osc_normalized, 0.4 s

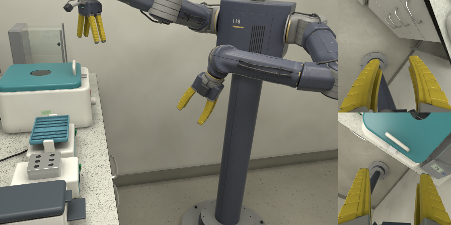R 479 -544 448, 0 0 -100, -34 -94 0, 110. L 526 -59 254, 1 -41 -91, 0 -91 41, 70. Camera 1481 340 729, -81 -41 -42, -47 88 4

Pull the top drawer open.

[0.000, 0.000, 0.000, 0.000, 0.000, 0.000, -1.00, 0.256, -0.312, -0.348, -0.337, 0.038, 0.281, 0.06]
